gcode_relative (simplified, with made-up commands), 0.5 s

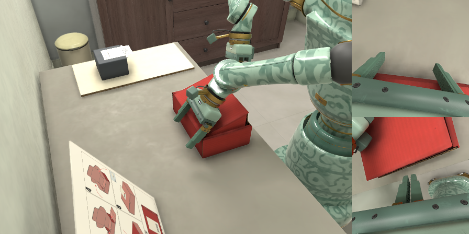R 512 -28 124, 20 36 -91, -17 -90 -39, 5. L 716 52 58, 60 -6 -80, -4 -100 4, 104. Base. Camera 952 689 703, -24 -72 -66, -94 34 -3

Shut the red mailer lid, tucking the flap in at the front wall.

T1 G91 G1 X40.5 Y-24.4 Z-2.7 A-5.1 B-1.7 C9.1 S0.0
